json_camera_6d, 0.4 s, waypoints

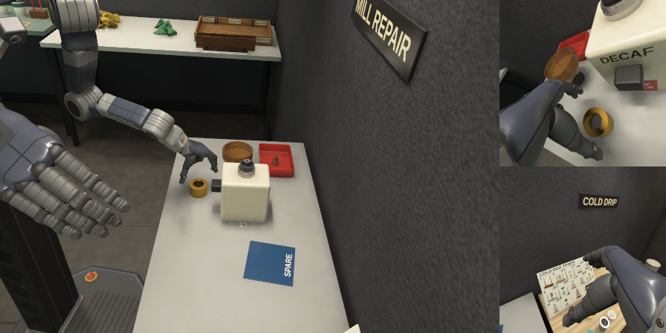R -179 30 436, 54 56 63, 60 27 -76, 96, tips 15 -12 123, 21 106 124, 4 106 125, -13 107 122, -28 104 102. L -162 24 1156, -7 80 60, -79 32 -52, 96, tips 15 12 123, 23 -106 124, 6 -106 125, -10 -40 66, -21 -39 59. Base. Camera 800, 7 -80 -60
{"right": {"position": [-0.179, 0.030, 0.436], "rotation": [0.592, -0.784, 0.189, 0.596, 0.268, -0.757], "gripper": 0.096, "thumb": [0.015, -0.012, 0.123], "index": [0.021, 0.106, 0.124], "middle": [0.004, 0.106, 0.125], "ring": [-0.013, 0.107, 0.122], "little": [-0.028, 0.104, 0.102]}, "left": {"position": [-0.162, 0.024, 1.156], "rotation": [0.607, 0.512, -0.608, -0.791, 0.320, -0.521], "gripper": 0.096, "thumb": [0.015, 0.012, 0.123], "index": [0.023, -0.106, 0.124], "middle": [0.006, -0.106, 0.125], "ring": [-0.010, -0.040, 0.066], "little": [-0.021, -0.039, 0.059]}, "base": [0.000, 0.000, 0.000]}

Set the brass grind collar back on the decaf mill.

{"right": {"position": [-0.179, 0.030, 0.436], "rotation": [0.591, -0.784, 0.189, 0.596, 0.267, -0.758], "gripper": 0.096, "thumb": [0.015, -0.012, 0.123], "index": [0.021, 0.106, 0.124], "middle": [0.004, 0.106, 0.125], "ring": [-0.013, 0.107, 0.122], "little": [-0.028, 0.104, 0.102]}, "left": {"position": [-0.164, 0.036, 1.165], "rotation": [0.607, 0.512, -0.608, -0.791, 0.320, -0.521], "gripper": 0.083, "thumb": [0.015, 0.002, 0.124], "index": [0.023, -0.097, 0.125], "middle": [0.006, -0.094, 0.125], "ring": [-0.010, -0.040, 0.066], "little": [-0.022, -0.039, 0.060]}, "base": [0.000, 0.000, 0.000]}
